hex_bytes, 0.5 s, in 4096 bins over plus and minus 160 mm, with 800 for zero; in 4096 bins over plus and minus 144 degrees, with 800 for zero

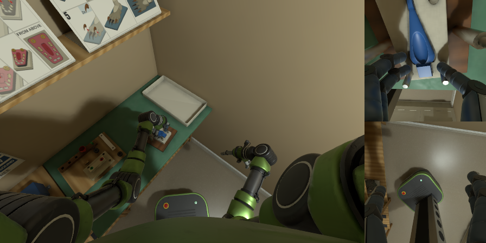R 303 863 254, 3 100 6, 89 0 -46, 126, tips 0 -75 146, 12 74 147, -12 74 147. L -132 900 445, -2 100 -7, 73 6 68, 45, tips 0 28 145, 12 -38 146, -12 -31 148. Base. Camera 970, 0 86 51, 100 0 0

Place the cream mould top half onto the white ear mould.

8008008008008008000008008008008008008008008008007ED7EA6BD800800800A6D80080080080086D80180082A808800800800
